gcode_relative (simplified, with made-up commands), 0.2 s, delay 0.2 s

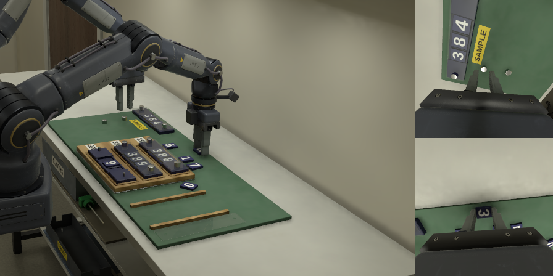R 629 21 25, 0 0 -100, -2 -100 0, 35. L 533 342 56, 0 0 -100, -98 -18 0, 24. Base. Camera -213 -1474 726, 46 81 -36, 88 -48 6

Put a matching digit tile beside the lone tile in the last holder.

T1 G91 G1 X-4.4 Y-0.2 Z14.2 A-0.1 B0.1 C2.2 S25.2
